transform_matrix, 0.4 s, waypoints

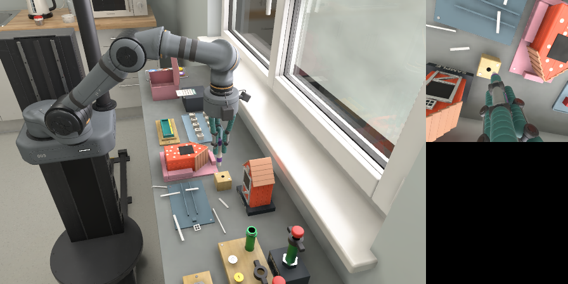R 293 528 977, 0 -1 -100, -48 -87 1, 16. Camera 1037 318 1557, -79 20 -58, 24 97 1
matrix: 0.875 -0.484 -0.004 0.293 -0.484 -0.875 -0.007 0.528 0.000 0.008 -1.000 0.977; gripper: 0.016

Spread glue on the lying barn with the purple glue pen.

matrix: 0.875 -0.483 -0.010 0.303 -0.483 -0.875 -0.030 0.539 0.006 0.031 -1.000 0.944; gripper: 0.008
